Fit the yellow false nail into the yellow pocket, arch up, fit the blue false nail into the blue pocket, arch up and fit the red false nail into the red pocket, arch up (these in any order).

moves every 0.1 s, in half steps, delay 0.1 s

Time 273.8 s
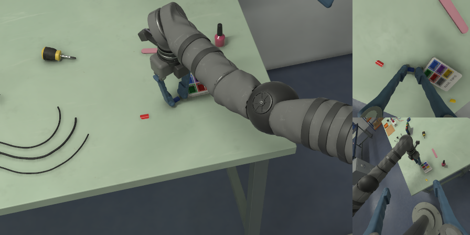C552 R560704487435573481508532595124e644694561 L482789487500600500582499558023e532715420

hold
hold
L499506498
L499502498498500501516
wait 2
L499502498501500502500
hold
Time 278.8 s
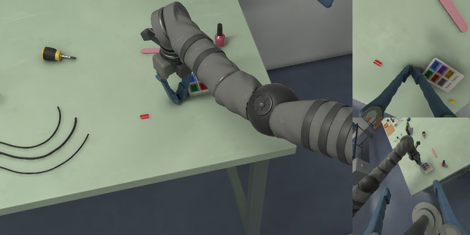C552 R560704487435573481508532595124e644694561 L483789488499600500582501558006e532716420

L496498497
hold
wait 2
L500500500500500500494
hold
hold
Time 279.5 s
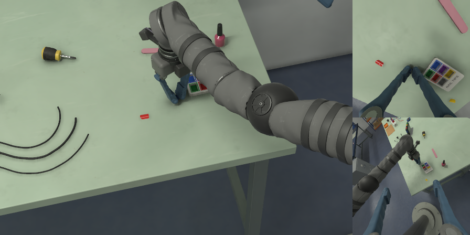C552 R560704487435573481508532595124e644694561 L483789487499600500582501558006e532716420

hold
hold
hold
L500496500500496500500
L503490501499488498500
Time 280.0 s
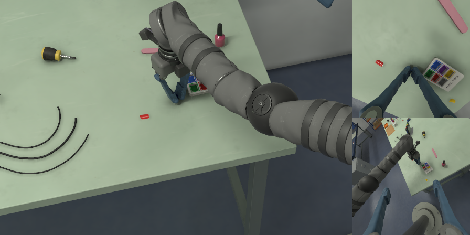C552 R560704487435573481508532595124e644694561 L483789487499600500581501558002e531716420

L505484504499476498500
L505478506500464500500
L509474509500458500500
L510474511500456500500
L514476513500456500500
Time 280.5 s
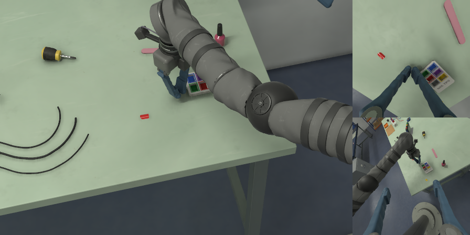C552 R560704487435573481508532595124e644694561 L484784489500600500564500577002e531714420

L515478517500454500500
L517482516500454500500
L519486519500454500500
L520492521500456500500
L523494522500456500500e508488516
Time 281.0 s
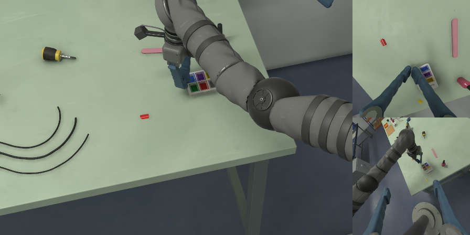C552 R560704487435573481508532595124e644694561 L488780493500600500532500595002e533713422

L522498520500454500500
L522500520500454500500
L523502522500454500500
L521502523500456500500
L520502521500458500500
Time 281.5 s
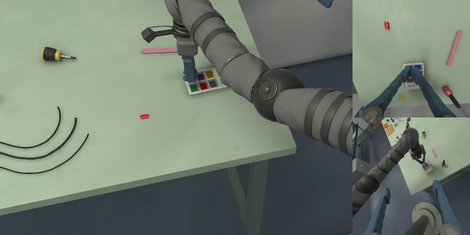C552 R560704487435573481508532595124e644694561 L493780498500600500497500600002e535712426

L515502517500464500500
L513502511500474500500
L505500506500486500500
L504500503500494500500
L501500502
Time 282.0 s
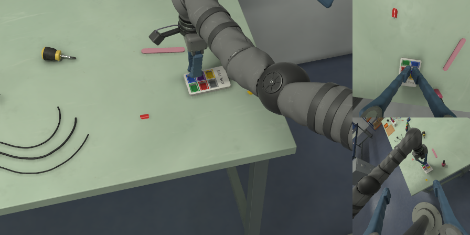C552 R560704487435573481508532595124e644694561 L495780500500600500478500598002e537711429

hold
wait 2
L495510503499500507500
L491522505498500514500
L489530506497500520500
L491528505496500518500
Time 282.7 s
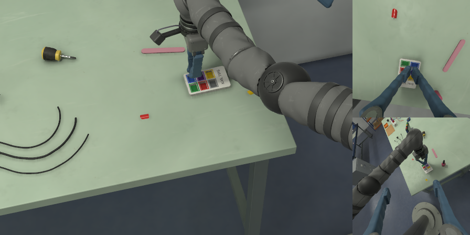C552 R560704487435573481508532595124e644694561 L494783501495600499478500598002e538713429

L494524501497500513500
L497518499
L500512496501500502500
L500506496
hold
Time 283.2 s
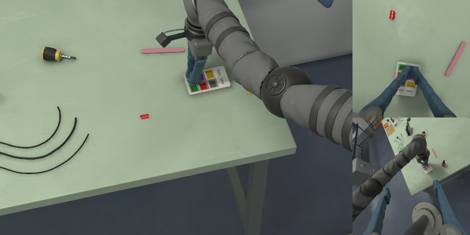C552 R560704487435573481508532595124e644694561 L493787501488599497478500598002e538715428

hold
L502500499
hold
hold
L500500500500500500510
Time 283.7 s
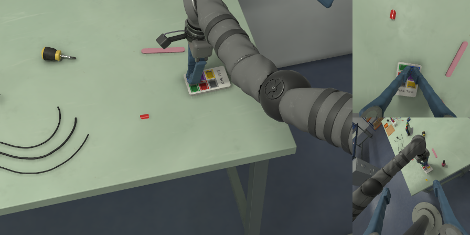C552 R560704487435573481508532595124e644694561 L493787500488599497478500598002e538716428

L500500500500500500506
hold
hold
hold
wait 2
L497500504
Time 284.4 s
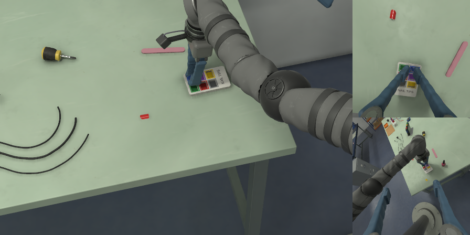C552 R560704487435573481508532595124e644694561 L493787501488599497478500598012e538716428

L497500508
L497498513
L498498514
L496494513503500501500
L498492514504500503511
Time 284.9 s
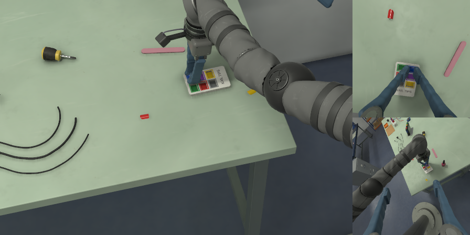C552 R560704487435573481508532595124e644694561 L493787503488599497478500598012e541712432

L501482511501500502500
L509472509
L516464505497500499500
L519464502
L513476500
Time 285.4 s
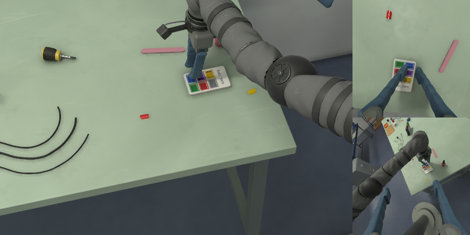C552 R560704487435573481508532595124e644694561 L494782505488599498478499598023e540711432

hold
L502498499
hold
hold
L493500490501508502483
L484498481503518505500
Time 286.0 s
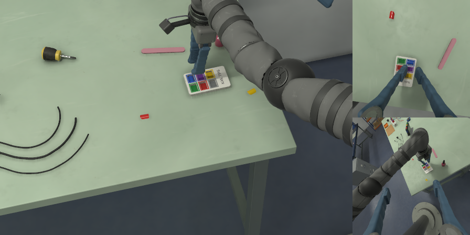C552 R560704487435573481508532594124e644694561 L495779504487599498479500598023e539712430

L474500471505530509500
L470498464508538512500e445540416
L467498458509542513500
L466498457509542513500
L467498458507542514500
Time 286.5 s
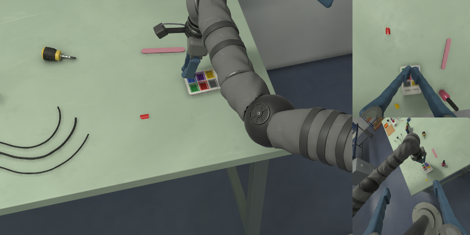C552 R560704487435573481508532594124e644694561 L489779496479597508508494600002e528721412

L465498459507542514500
L465500459506542512500
L465500459506542512500
L466500461509542513500
L465500459509542513500
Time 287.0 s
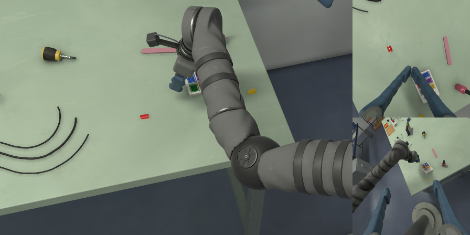C552 R560704487435573481508532594124e644694561 L481779487473594521540491591002e522726393

L465502459509542513500
L467504458507542514500
L467506458507542514500
L467506458507542514500
L466506461509544513500
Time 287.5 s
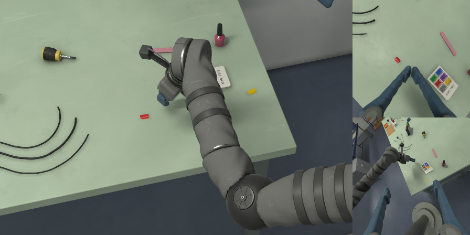C552 R560704487435573481508532594124e644694561 L474779478472589536569493572002e520729376

L468508460509544513500
L468506460509542513500
L470506459509542513500
L473506465507536514500
L478506471506530511500
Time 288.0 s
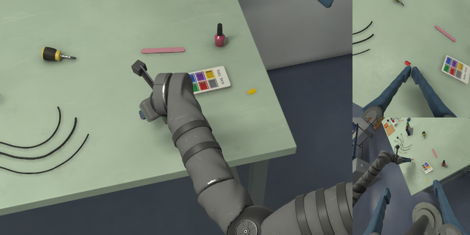C552 R560704487435573481508532594124e644694561 L467781468476584549589498546002e520730362

L486504482504518507500
L491500491504510503500
L498502496
hold
hold
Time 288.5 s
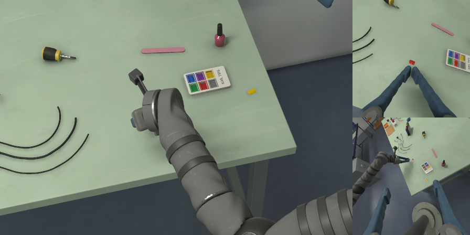C552 R560704487435573481508532595124e644694561 L466781466478582553592499538002e521731359

hold
L493504513
L485506528
L477510548498500501500
L473512557
L471516562
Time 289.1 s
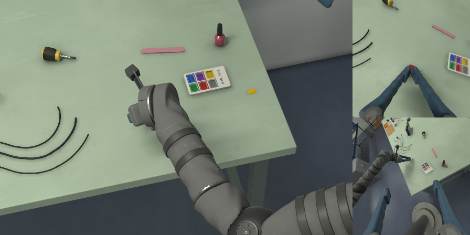C552 R560704487435573481508532595124e644694561 L462783473479582553593500538002e520730368

L472520559
L480522544e500488556
L489526526e484460526
L495520507e478452500
L497514495e481462490
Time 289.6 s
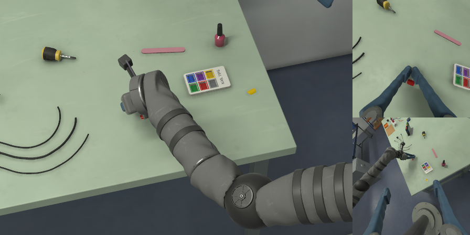C552 R560704487435573481508532595124e644694561 L458788482478582553592500538002e518725379

L503506489e491484482
L509502486e496496479
L511502483e496500475
L513502482
L516502478
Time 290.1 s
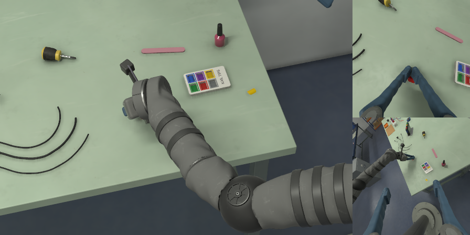C552 R560704487435573481508532594124e644694561 L459789479478582553592500538002e517723374

L519502472
L522502468
L522502468
L520502474
L516502478
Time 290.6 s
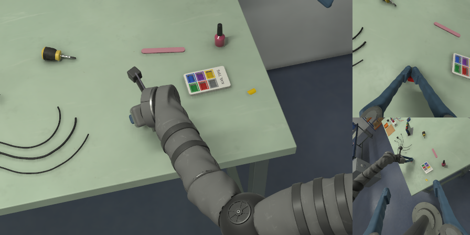C552 R560704487435573481508532594124e644694561 L464789473478582553592500538002e517723365

L511500486
L505498493
L500492500
L496484505499500498521
L496478505494500497500
